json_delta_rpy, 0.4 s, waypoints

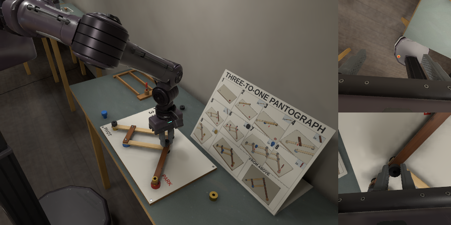R 304 -501 65, 0 0 -100, -94 33 0, 21. L 429 291 355, 0 0 -100, 0 -100 0, 110. Base. Camera -227 -935 704, 63 50 -60, 61 -79 -1

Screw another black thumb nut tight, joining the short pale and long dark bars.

{"right": {"position": {"x": 1.1, "y": 0.0, "z": -8.7}, "rotation": {"roll": 0.0, "pitch": -0.1, "yaw": 0.0}, "grip": 0.00}, "left": {"position": {"x": 0.2, "y": 0.0, "z": -0.1}}, "base": {"forward": 0.0, "left": -0.1, "turn_left": 0.0}}
